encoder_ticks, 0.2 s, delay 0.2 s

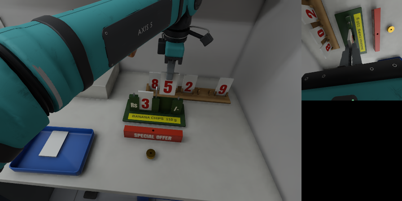R joints 19 -7 93 0 94 -119, 551 -167 192, 0 0 -100, -99 -17 0, 5. Camera 102 -206 497, 71 15 -69, 25 -97 4
2263,1967,3109,2050,3113,699,5

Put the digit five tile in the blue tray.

2246,1920,3085,2067,3122,716,0
